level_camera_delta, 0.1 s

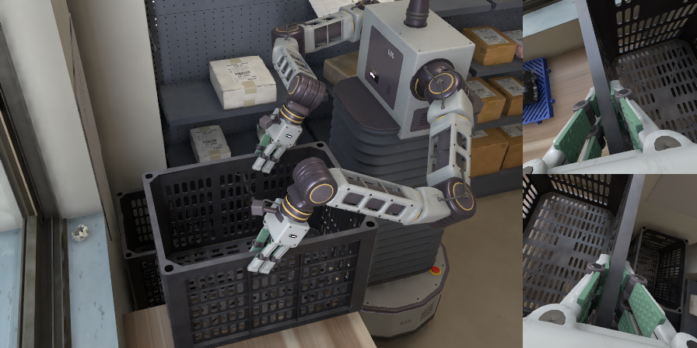R 5 911 1144, -47 87 -15, -28 1 96, 13. L -1 909 797, -47 87 -14, -29 0 96, 13. Camera 1220, 0 64 77, 100 0 0

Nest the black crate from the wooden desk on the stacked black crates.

R501473500500500500488 L501473500499500501487
